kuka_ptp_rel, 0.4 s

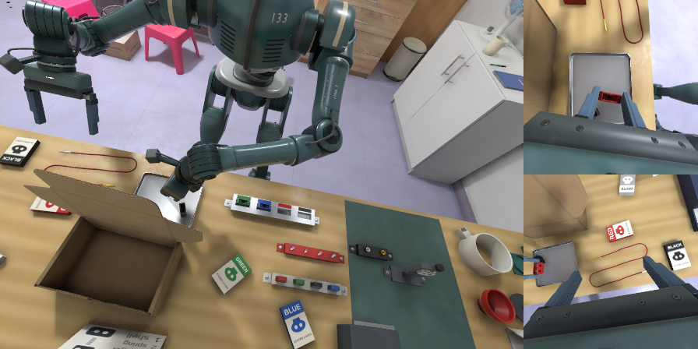R joints 26 56 -2 121 -121 100 24, 458 -358 181, 50 4 -87, 7 -100 0, 110. L joints 71 6 -73 69 -94 73 -42, 498 -108 80, -8 -49 -87, -99 16 0, 39. Torso joints 338. Base. Camera 776 89 676, -54 5 -84, -19 97 18

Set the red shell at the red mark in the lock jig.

L: PTP_REL {A1 0.68, A2 0.07, A3 0.34, A4 0.35, A5 0.35, A6 0.64, A7 0.46}
L: GRIP(1.2)
